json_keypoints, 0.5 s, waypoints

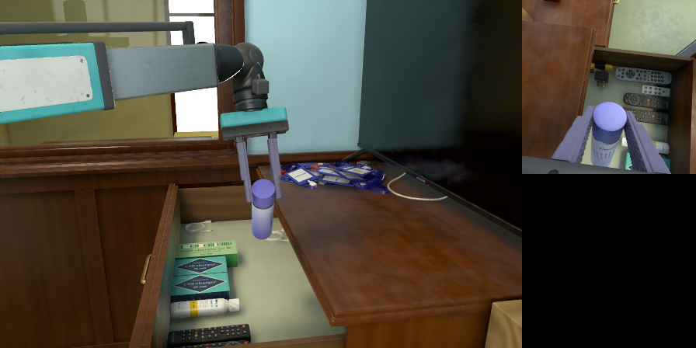R 695 -191 945, -17 -29 -94, -71 70 -8, 45. Camera 90 -639 1205, 77 58 -28, 60 -80 -1
{"arm": {"points": [715.5, -156.2, 1058.1, 717.5, -213.7, 947.9, 671.6, -167.9, 942.4]}}

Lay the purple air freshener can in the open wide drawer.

{"arm": {"points": [743.1, -101.5, 902.9, 786.6, -113.2, 788.4, 755.7, -69.3, 784.8]}}
